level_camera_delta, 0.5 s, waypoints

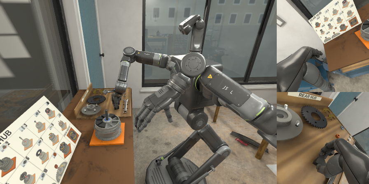R -171 580 983, 0 100 0, -43 0 90, 24, tips 16 27 124, 24 66 125, 6 65 125, -10 40 64, -22 40 57. L 54 316 425, 0 100 1, 97 0 23, 96, tips 15 12 123, 21 -106 124, 4 -106 125, -13 -107 122, -28 -104 102. Base. Camera 617, 0 43 90, 100 0 0

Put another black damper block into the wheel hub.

R498427460500458500485t501513497i499494499m500493497r500501495l501501497 L500500500500500500500 B500500500
